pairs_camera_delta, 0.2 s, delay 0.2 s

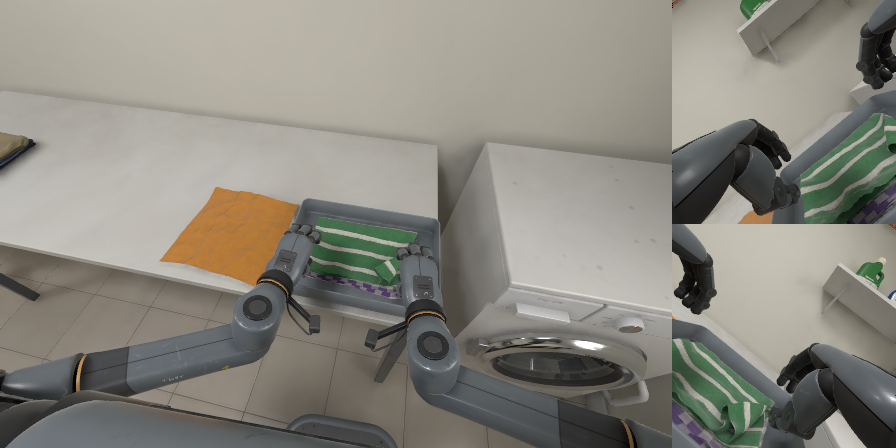R 145 95 626, 6 1 100, 8 -100 1, 31, tips 17 23 123, 26 70 125, 6 71 124, -15 71 121. L -57 59 651, 15 3 99, -23 97 1, 31, tips 17 -23 123, 26 -71 124, 6 -71 124, -15 -71 121. Base. Head 9 52. Camera 1466, 0 -62 -78

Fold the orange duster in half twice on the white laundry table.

R: position x=-2 y=+0 z=-16 rotation rx=-1.3 ry=+0.0 rz=+0.0 grip=+1 thumb thumb_x=+0 thumb_y=+0 thumb_z=+0 index index_x=+0 index_y=+0 index_z=+0 middle middle_x=+0 middle_y=+0 middle_z=+0 ring ring_x=+0 ring_y=+0 ring_z=+0 | L: position x=-2 y=-1 z=-16 rotation rx=-0.9 ry=-0.4 rz=+0.3 grip=-1 thumb thumb_x=+0 thumb_y=+0 thumb_z=+0 index index_x=+0 index_y=+0 index_z=+0 middle middle_x=+0 middle_y=+1 middle_z=+0 ring ring_x=+0 ring_y=+0 ring_z=+0 | base forward=+0 left=+0 turn_left=+0.0
